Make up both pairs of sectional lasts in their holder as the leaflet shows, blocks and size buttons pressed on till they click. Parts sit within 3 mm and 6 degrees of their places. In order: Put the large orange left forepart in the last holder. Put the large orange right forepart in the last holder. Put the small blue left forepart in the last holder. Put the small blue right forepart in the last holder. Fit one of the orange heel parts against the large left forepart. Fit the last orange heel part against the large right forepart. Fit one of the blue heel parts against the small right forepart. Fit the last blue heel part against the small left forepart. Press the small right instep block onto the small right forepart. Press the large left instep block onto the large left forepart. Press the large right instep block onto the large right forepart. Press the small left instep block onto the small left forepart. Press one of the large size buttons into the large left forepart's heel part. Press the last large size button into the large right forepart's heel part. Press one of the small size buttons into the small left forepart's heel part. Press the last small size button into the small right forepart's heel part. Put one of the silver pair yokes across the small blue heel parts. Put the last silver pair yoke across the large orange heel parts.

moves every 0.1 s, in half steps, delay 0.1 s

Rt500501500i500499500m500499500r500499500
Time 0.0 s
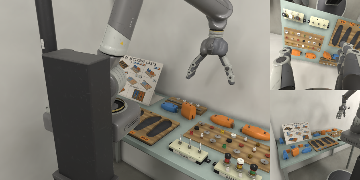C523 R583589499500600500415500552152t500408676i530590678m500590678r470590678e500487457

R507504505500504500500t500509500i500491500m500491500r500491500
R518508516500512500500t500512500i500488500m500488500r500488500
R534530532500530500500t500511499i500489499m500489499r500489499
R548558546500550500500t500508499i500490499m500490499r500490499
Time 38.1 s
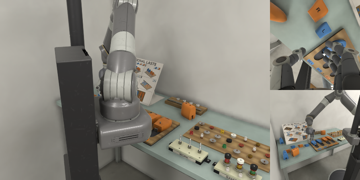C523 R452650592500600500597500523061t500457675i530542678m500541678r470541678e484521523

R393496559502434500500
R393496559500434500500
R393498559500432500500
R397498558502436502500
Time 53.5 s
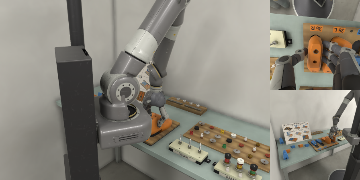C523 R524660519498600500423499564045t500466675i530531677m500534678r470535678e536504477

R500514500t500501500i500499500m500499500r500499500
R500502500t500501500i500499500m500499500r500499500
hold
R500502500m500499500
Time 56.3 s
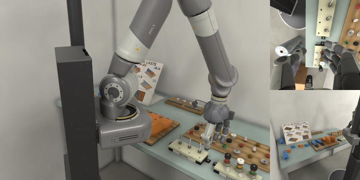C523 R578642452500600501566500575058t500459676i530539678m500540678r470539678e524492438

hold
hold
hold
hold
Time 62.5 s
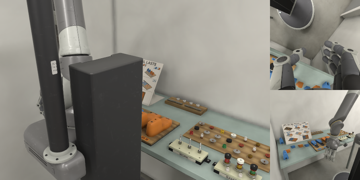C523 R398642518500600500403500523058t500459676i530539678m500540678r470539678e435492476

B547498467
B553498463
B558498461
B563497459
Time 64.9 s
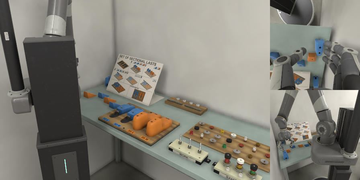C523 R392642625500600500425500566058t500459676i530539678m500540678r470539678e406492570

hold
R499506514 B500500500
R498514530
R497528540
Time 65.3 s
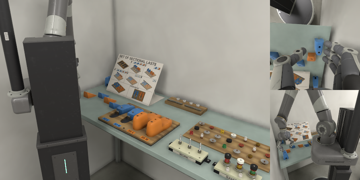C523 R392644628500600500425500566058t500459676i530539678m500540678r470539678e406493574

R497538540
R497534526
R500520510
R500508500
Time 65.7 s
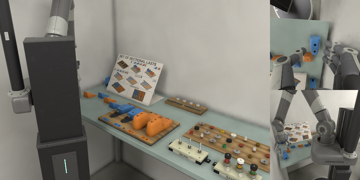C523 R392651634500600500425500566058t500459676i530539678m500540678r470539678e406498583

hold
hold
hold
hold
R503502496t500496500i500504500m500503500r500504500
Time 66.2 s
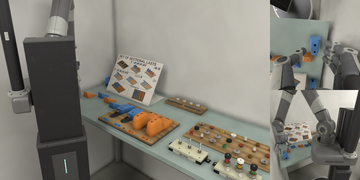C523 R392651634500600500425500566058t500459676i530539678m500540678r470539678e406498583

R505508495
R505526497
R502546498
R500554500
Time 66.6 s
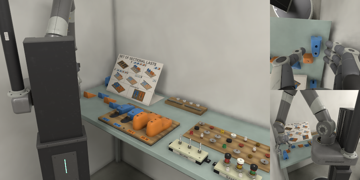C523 R392657633500600500425500566063t500455676i530542678m500542678r470542678e406501587

R500550500
R500536500
R500522500t500504500i500496500m500496500r500496500
R497510504t500510500i500490500m500495500r500490500
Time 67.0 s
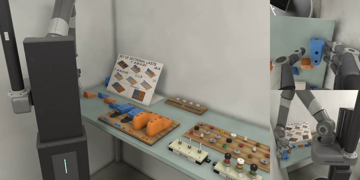C523 R392665633500600500425500566063t500456676i530542678m500542678r470542678e405506594

R495502505t500505500i500495500m500495500r500495500
R495500503t500505500i500495500m500495500r500495500
Rt500504500i500496500m500495500r500496500
Rt500502500i500499500m500499500r500499500
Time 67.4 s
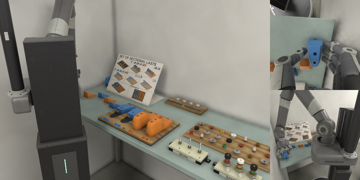C523 R392666634500600500425500566050t500462676i530534678m500535678r470535678e405507594

Rt500505499i500498500m500498500r500498500
Rt500510498i500495499m500495499r500495499
Rt500514496i500493498m500493498r500492498
Ri500493499m500494499
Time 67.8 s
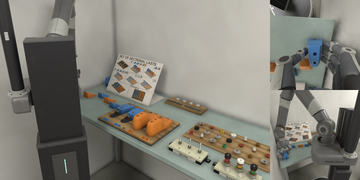C523 R392666634500600500425500566041t500468675i530533678m500532678r470530677e405507594

Rt500512497i500491499m500493499r500494499
hold
Ri500491498
hold
Rr500496499
R500494500
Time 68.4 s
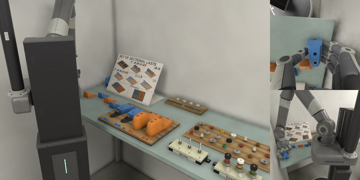C523 R392666634499600500425500566040t500468675i530532678m500531678r470529677e405507594

R504468499
R511440494500504498500
R527424485500516500500
R547424474500532500500
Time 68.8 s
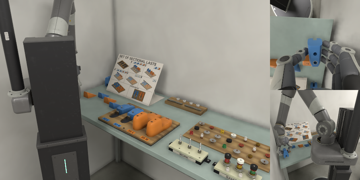C523 R395655632500600501429500570040t500468675i530532678m500531678r470529677e407500584

R567438466500550500500
R581454460498564502500
R587470457498572502500
R592484456500576500500
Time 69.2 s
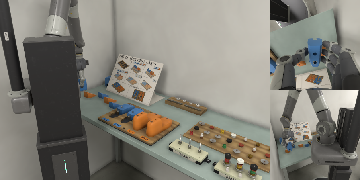C523 R412644624499600501468499595040t500468675i530532678m500531678r470529677e410492570

R590492452500576498500
R589496449498576500500
R587498447498576500500
R585498445500578498500
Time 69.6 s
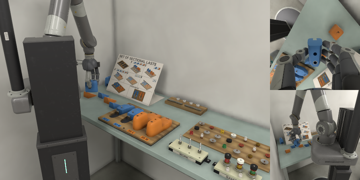C523 R432643613499600501527500596040t500468675i530532678m500531678r470529677e413490564

R582498442500576498500
R579498437500576500500
R577500433498576500500
R576500431498576498500
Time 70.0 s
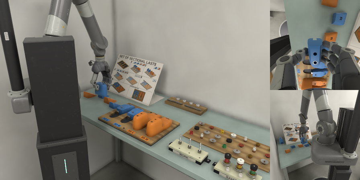C523 R450643599500600501577500564040t500468675i530532678m500531678r470529677e416489560

R570498428498576498500
R565498423498576498500
R564500420498576498500
R562500420500576498500
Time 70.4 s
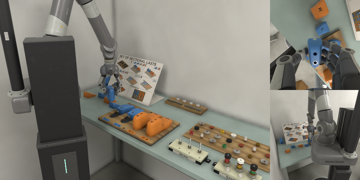C523 R465643582501600500600499509040t500468675i530532678m500531678r470529677e420489557

R562500420500576500500
R560504418498576500500e532508494
R560508418498576498500
R559514421498572498500
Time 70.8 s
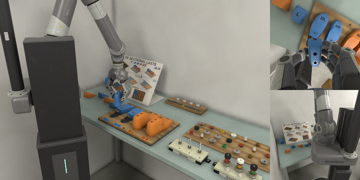C523 R478644563501600500587499451040t500468675i530532678m500531678r470529677e427491555

R548522436498552500500
R535530454498530500500
R519526475498514498500
R505518493
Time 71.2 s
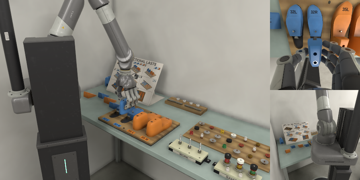C523 R487650552501600499570499429040t500468675i530532678m500531678r470529677e437495557

R498508500
hold
hold
R500498502
hold
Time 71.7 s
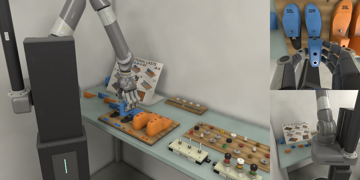C523 R487651552501600499570498429040t500468675i530532678m500531678r470529677e438496557

hold
hold
R498516500
R496532501
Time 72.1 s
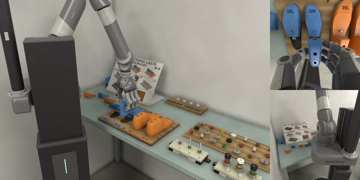C523 R486653553501600499570498429040t500468675i530532678m500531678r470529677e439496558

R500532502
R501526504
R502530502
R502536500t500509498i500493499m500495499r500497500
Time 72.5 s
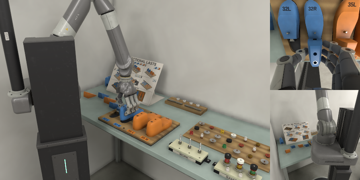C523 R486660553501600499570498429040t500468675i530532678m500531678r470529677e446501559

R500528500t500503500i500498500m500498500r500499500
R498514500t500501500i500500499m500499500r500499500
R498510500t500501500i500499500m500499500r500499500
Rt500501500i500499500m500499500r500499500
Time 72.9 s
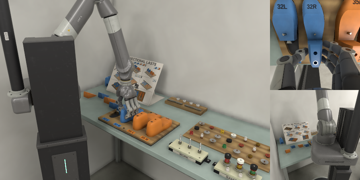C523 R487664553502600499570498429042t500467676i530533678m500532678r470530678e450503559

hold
R498502502
Rr500499500
Rt500507498i500496499m500495499r500497499
R498500500t500512497i500493499m500493499r500494499
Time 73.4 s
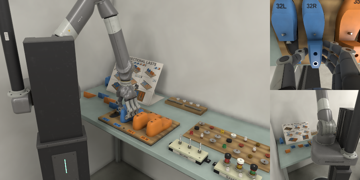C523 R487664553502600499570498429042t500467676i530533678m500532678r470529678e450503559

Rt500514496i500492498m500492498r500493498
hold
R500500502m500492498
R500498502
R500490500
R498478500
R498466500
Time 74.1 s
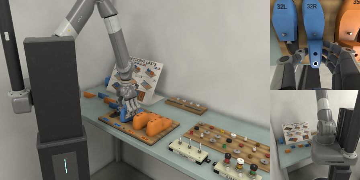C523 R487662553501600499570498429041t500467675i530532678m500532678r470529678e448502559

R500458500
R500458500
R500460500
R498470498503500496500
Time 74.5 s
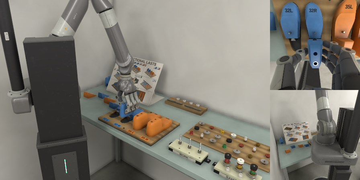C523 R486653553502600499570498429041t500467675i530532678m500532678r470529678e439497558

R497480495505500493500
R495492495505500493500
R497500495505500493500
R496508497
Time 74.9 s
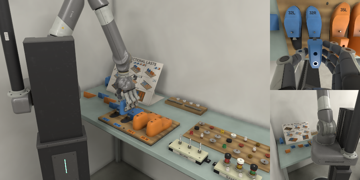C523 R486651552507600503570497429041t500467675i530532678m500532678r470529678e437494553

R498508500
hold
R500500500
hold
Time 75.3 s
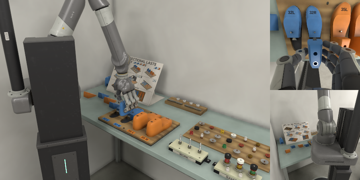C523 R486652552507600503570497429041t500467675i530532678m500532678r470529678e438494552

R500500500
hold
hold
hold
R500516498
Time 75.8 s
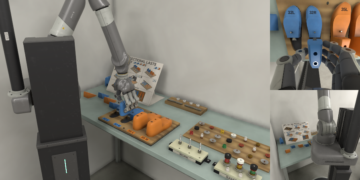C523 R486653552507600503570497429041t500467675i530532678m500532678r470529678e438494553

R500534500498502500500
R502534502
R504526503
R502528502
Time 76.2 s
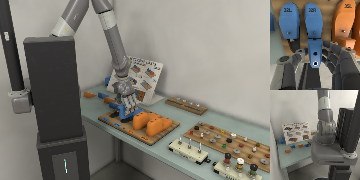C523 R486659553507600502570497428041t500467675i530532678m500532678r470529678e446499554

R500532500
R500526500
R500516500t500510498i500494499m500494499r500495499
R498514500t500503500i500498500m500498500r500498500
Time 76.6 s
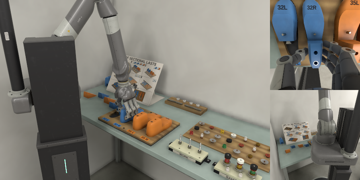C523 R486664553507600502570497428041t500468675i530532678m500532678r470529677e451502552

R498516500t500499500i500500501m500499500r500500501
Ri500499500m500499500r500499500
Rt500502500i500499500r500499500
hold
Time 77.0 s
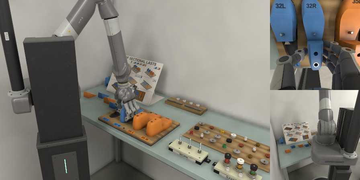C523 R486666553508600502570496428045t500465676i530533679m500533678r470530678e453503551

Rt500504499i500497499m500497499r500498500
Rt500509498i500494499m500494499r500495499
Rt500514496i500491498m500492498r500493498
R500500500m500492498
Rm500491498r500493498
R500498502
R498490500
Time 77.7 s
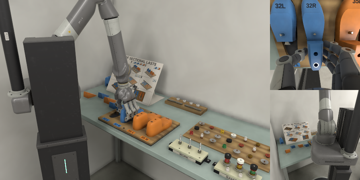C523 R486666553508600503570497428043t500466675i530533678m500532678r470529678e453503551

R498478500
R498466500
R500460500
R500456500
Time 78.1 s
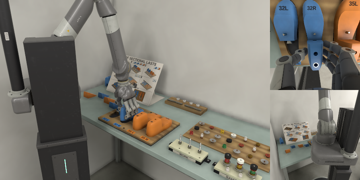C523 R486661553508600503569497428043t500466675i530533678m500532678r470529678e446499553

R500458500500500500500
R498470500503500496500
R496484497503500492500
R497494495506502491500
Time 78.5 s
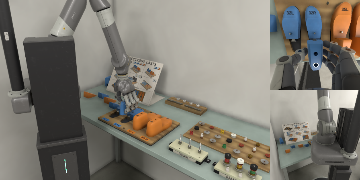C523 R486654553510599504569496428043t500466675i530533678m500532678r470529678e438494551

R497500495506502491500
R499506496503500492500
R500508498
R498506500500500500500
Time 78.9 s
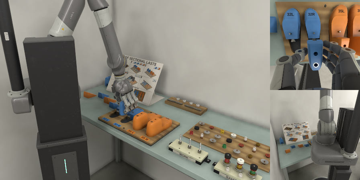C523 R486654552516599507569494427043t500466675i530533678m500532678r470529678e440494544

hold
hold
R500498500
hold
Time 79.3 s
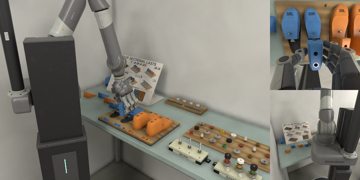C523 R485655552516599507569494427043t500466675i530533678m500532678r470529678e441494544

hold
hold
R500516498
R500534498500498502500
R502534500
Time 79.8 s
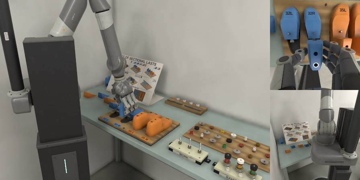C523 R485659552515599507569494428043t500466675i530533678m500532678r470529678e446496542

R504526503
R502528502
R500534500
R500526500
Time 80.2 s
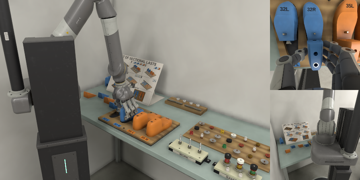C523 R486666552515599506569495428043t500466675i530532678m500532678r470529678e455502538

R500516502t500510498i500494499m500494499r500495499
R498514502t500503500i500498500m500498500r500499500
R498516500t500500501i500501500m500499500r500500501
Rt500500501i500499500m500499500
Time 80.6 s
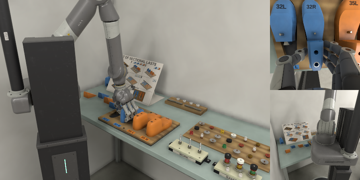C523 R486668552515599507569495428045t500465676i530534679m500533678r470530678e458504535

Rt500501500i500499500r500499500
Rt500502499
hold
Rt500498499i500503499m500503499r500504499
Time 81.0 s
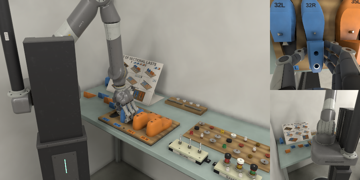C523 R486669552515599507569495428047t500464676i530534679m500534678r470530678e458504535

hold
Rt500497499m500503499r500504499
R500496500497498506500t500499500m500501500r500504500
R502492500496498509500
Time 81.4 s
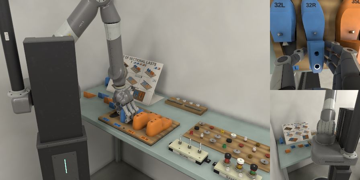C523 R486669552513599506570495429052t500461675i530537678m500537677r470534677e458504538

R505490507494498509500r500502501
R504490503492496509500e478498575
R504488503492494511500e476502573
R504486503491494515500e474506575
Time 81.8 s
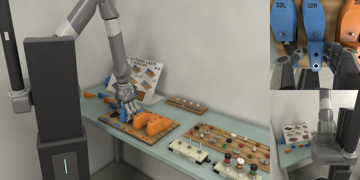C523 R486666553505600502572498431052t500461675i530537678m500537678r470536678e453503554

R505484505489494514500t500503500i500497500m500497500r500497500e477508567
R504486503489496514500t500502500i500499500m500499500r500499500e485508550
R502488500492496513500i500498500m500498500r500498500e489510537
Rt500503500r500498500
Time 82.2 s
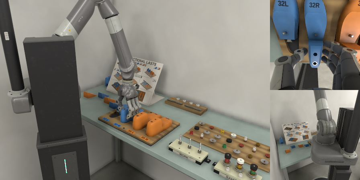C523 R487663553494600495575501434049t500463675i530536678m500535678r470535678e449505565

R502498502t500508498i500496499m500496499r500495499
R500500500t500513497i500493499m500493499r500493499
Rt500510498i500494499m500495499r500495499
Rt500509498i500493499m500495499r500496499
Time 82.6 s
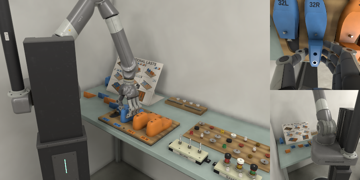C523 R487663553494600495575501434040t500469675i530534678m500532677r470529677e449505566

hold
Rt500510498i500490499m500492499r500495499
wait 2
Rt500511497
hold
R498498500503500496500
R496494497507502493500
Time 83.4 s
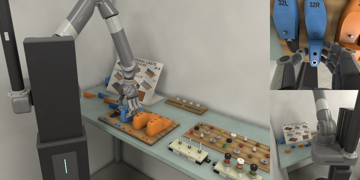C523 R487663553495600495575500434040t500468675i530533678m500531678r470528677e448504565

R498492498507502493500
R500494498505502495500
R502500502
R500506500502500500500
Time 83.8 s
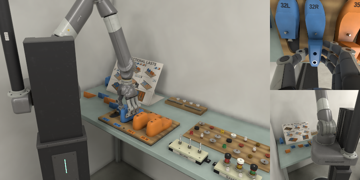C523 R487662553499600499574500432040t500468675i530533678m500531678r470528677e448503560

R500508500
R500510500t500509498i500493498m500495499r500498500
R500510500t500503499i500497499m500498499r500499500
R500508500t500499500i500501500m500501500r500500499
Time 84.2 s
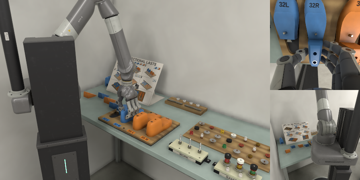C523 R487664553499600500574501433040t500468675i530533678m500532678r470528677e451504560

Ri500500501m500500501r500500499
R498504500t500501500i500499500m500499500
Rt500501500i500499500m500499500
Rr500499501
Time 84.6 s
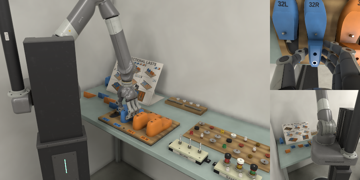C523 R487665553499600500574501433042t500467675i530534679m500532678r470529677e451504560

Rt500497500i500503500m500503500r500504501
R500500500i500504500m500504500
R500494500t500497500
R500470502t500498500i500500499m500501500r500503500
R497440506t500502501i500495500m500496500r500498501
